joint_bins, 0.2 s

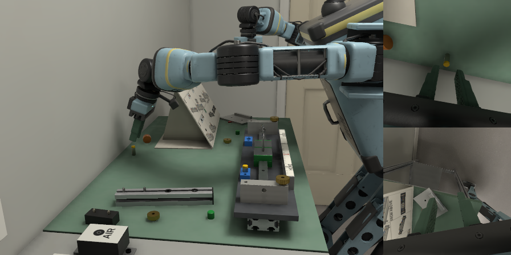R joints 125 79 -78 124 -76 107 110, 370 -380 1065, 0 0 -100, -89 -45 0, 36. L joints 117 25 -100 67 -99 68 -136, 694 191 927, 34 0 -94, 0 100 0, 28. Torso joints 421. Base. Camera 327 1233 1268, 17 -94 -28, -98 -17 -3

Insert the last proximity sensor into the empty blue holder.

128 128 128 128 128 128 128 84 122 123 127 118 126 122 125 65 128 128 128 128
